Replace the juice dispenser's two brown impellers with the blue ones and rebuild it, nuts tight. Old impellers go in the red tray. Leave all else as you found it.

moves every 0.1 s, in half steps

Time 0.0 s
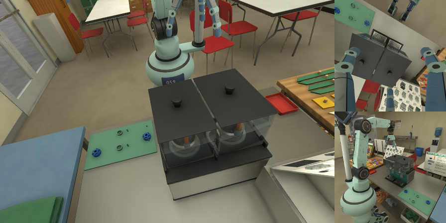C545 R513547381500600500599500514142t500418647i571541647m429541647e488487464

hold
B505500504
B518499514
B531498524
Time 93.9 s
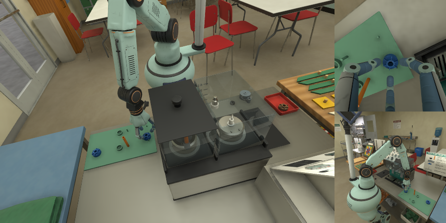C545 R446663378500600500567500426048t500468646i528516647m472516646e463519405

hold
hold
R500498500t500494500i505503500m495503500
R500500500
R500516498
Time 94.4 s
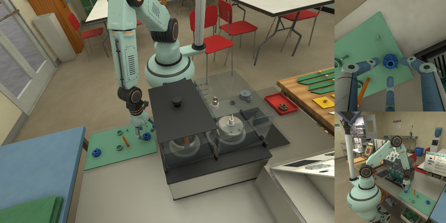C545 R446663378500600500568500426054t500465646i530517647m470517646e463519405

R501530496
R502534498
R500530500
R500516500
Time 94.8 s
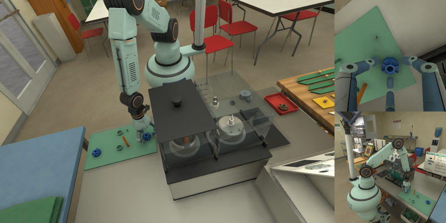C545 R446670378500600501568500426060t500462646i533519647m467519646e461524401

hold
R500500500
hold
Rt500505500i495498500m504498500
hold
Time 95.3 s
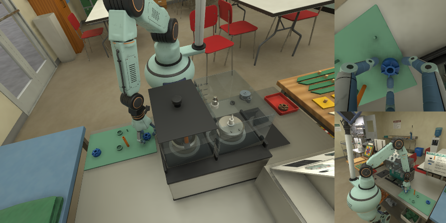C545 R446670378500600500568500426059t500462646i533519647m467519646e461525401

Rt500504500i496498500m504498500
Rt500504500i496497500m504498500
Rt500504500i496497500m504498500
Rt500504500i496497500m504498500
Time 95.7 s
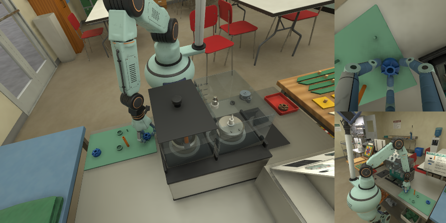C545 R446670378500600500568500426047t500469646i527515647m472516646e461525401

Rt500504500i496498500m504498500
Rt500504500i496498500m504498500
Rt500499500i499500500m504498500
Rt500502499i496498498m503498499
Rt500507498i491495496m507495497
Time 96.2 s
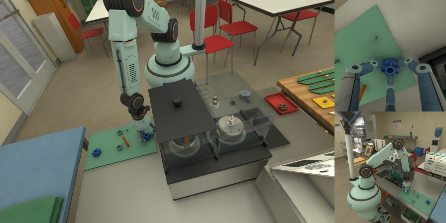C545 R446670378500600500568500426040t500471647i524514647m477514647e461525401

Rt500509497i490494496m509494496
R500496500t500509497i489494496m510494496
R500474500500502500500t500507498i491495497m508495497
R500448500
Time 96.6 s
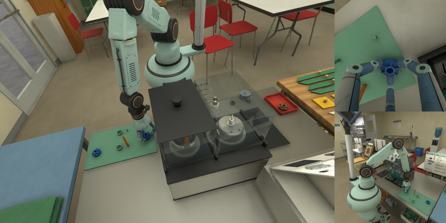C545 R446668378500600500567500426037t500473646i522513646m477513646e462523402

R500416500500504500500i492494497
R500392502500506500500
R500378502500506500500t500508497m509495496
R500372502500506500500t500509497i490493496m511494496
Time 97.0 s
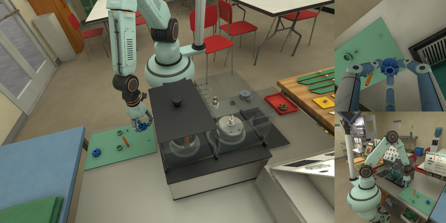C545 R446646378500600499565500424037t500472646i522513646m477513646e467507416

R498370500502506500500t500510496i488493495m512493495
R498370500502506500500t500511496i487492495
R500372500502506500500
R504370499502506500500m512492494
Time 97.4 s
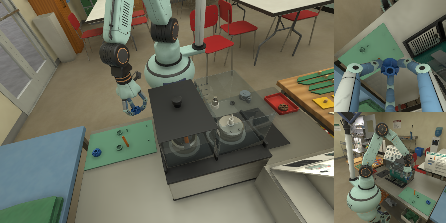C545 R446618378500600499561500421037t500473646i522513646m477513646e474494434

R508374498502506500500
R513376495502506500500
R524384489500506500500
R538396485500506500500
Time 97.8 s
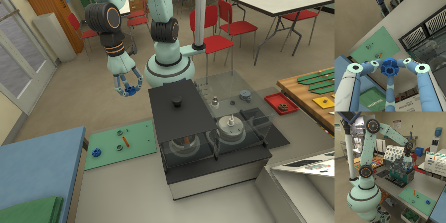C545 R448594377500600499558500418037t500473646i522512646m477513646e481488448

R559432476502506498500
R577466469502506498500
R598482460502506500500
R614486455500506500500
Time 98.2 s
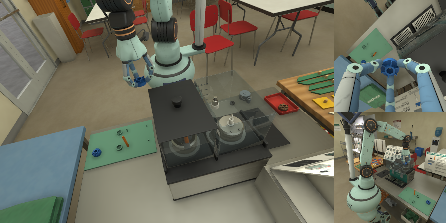C545 R465580370499600500553501415037t500473646i522512646m477513646e484487450

R619486452500506498500
R619486452500506498500
R619490452500506498500
R619494452500504498500
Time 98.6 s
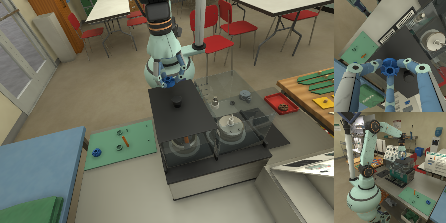C545 R491577360499600500549501413037t500473646i522512646m477513646e487489443

R619502452499504496500
R619510452499506496500
R617520453500506498500
R617530453500506498500
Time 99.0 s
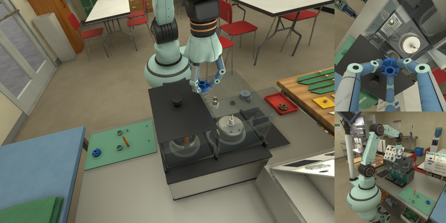C545 R514578351499600500546501411037t500473646i522512646m477513646e495496431

R608540457498506498500
R590550462498506498500
R557552477
R526548489499502496500
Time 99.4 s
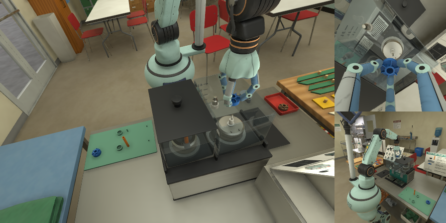C545 R535587343499600500542501409037t500473646i522512646m477513646e504504420

R506528497
R500510500t500509497i490493496m509493497
Rt500507497i493494496m507494497
hold
